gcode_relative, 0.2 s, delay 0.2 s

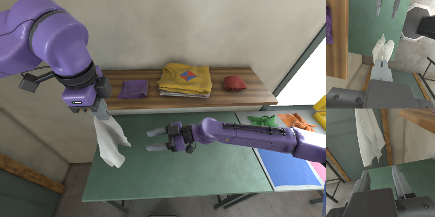R 393 46 283, -3 96 -26, 100 3 0, 48. L 371 160 462, 8 -2 -100, -100 -4 -8, 2. Base. Head 0 48. Camera 129 0 753, 67 0 -74, 0 -100 0

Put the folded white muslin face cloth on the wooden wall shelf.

T1 G91 G1 X-1.3 Y13.9 Z-3.5 A2.8 B0.1 C-0.2 S39.3
T2 G91 G1 X0.0 Y0.0 Z0.0 A0.0 B0.0 C0.0 S0.0
